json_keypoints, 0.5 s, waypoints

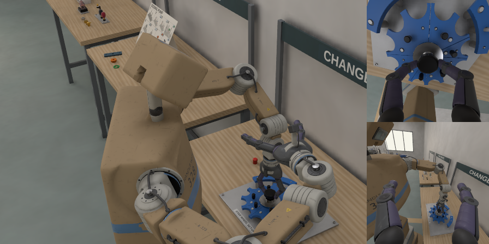R 321 -86 637, -29 95 -7, 96 29 2, 126, tips 0 -74 146, 0 74 147. L 381 268 104, 0 0 -100, 72 -69 0, 36, tips 0 27 145, 0 -26 146. Base. Camera 144 -1128 1365, -4 84 -55, 100 0 -7
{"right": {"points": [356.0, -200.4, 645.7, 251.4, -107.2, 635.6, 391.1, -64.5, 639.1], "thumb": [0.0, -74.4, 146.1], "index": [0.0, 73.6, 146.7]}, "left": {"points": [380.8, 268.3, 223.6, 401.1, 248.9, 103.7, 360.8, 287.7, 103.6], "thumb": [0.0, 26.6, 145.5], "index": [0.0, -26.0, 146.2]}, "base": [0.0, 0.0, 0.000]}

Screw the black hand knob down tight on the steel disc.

{"right": {"points": [356.1, -201.2, 645.9, 251.4, -108.0, 635.7, 391.1, -65.3, 639.5]}, "left": {"points": [381.0, 266.8, 224.3, 375.2, 247.0, 104.3, 386.8, 286.7, 104.4], "thumb": [0.0, 2.9, 136.6], "index": [0.0, 9.0, 131.1]}, "base": [-0.4, 0.6, 0.000]}
